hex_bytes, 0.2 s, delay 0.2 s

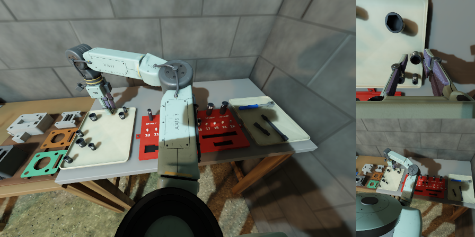R -339 423 468, 0 100 0, -13 0 99, 38. Base. Camera 459, 0 73 69, 100 0 0

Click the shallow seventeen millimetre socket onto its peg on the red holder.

800800800800800800FFF800800800
